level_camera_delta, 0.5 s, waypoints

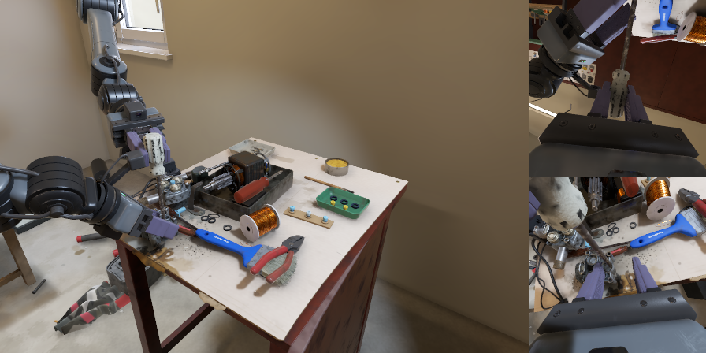R -194 382 524, 46 70 55, 76 2 -65, 50. L -194 250 550, 56 25 -79, 82 2 58, 28. Base. Camera 440, 0 47 88, 100 -1 0

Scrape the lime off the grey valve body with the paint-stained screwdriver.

R499507499497501500499 L494504498502499499472 B500500500
